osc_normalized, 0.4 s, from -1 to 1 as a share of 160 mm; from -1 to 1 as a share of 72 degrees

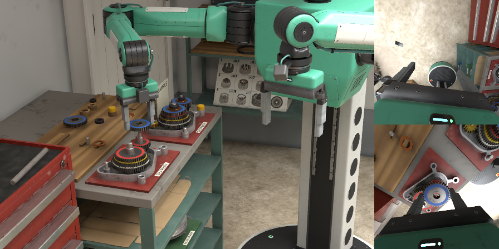R 524 -320 125, 0 -1 -100, -91 41 -1, 65. L 675 237 306, 0 0 -100, 0 -100 0, 110. Base. Camera 1765 771 836, -74 -55 -40, -58 81 -3

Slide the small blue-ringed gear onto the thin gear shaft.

[0.007, 0.008, -0.036, 0.000, 0.000, 0.000, -0.01, 0.000, -0.002, 0.001, 0.000, 0.000, 0.000, -1.00, 0.000, 0.000, 0.000]
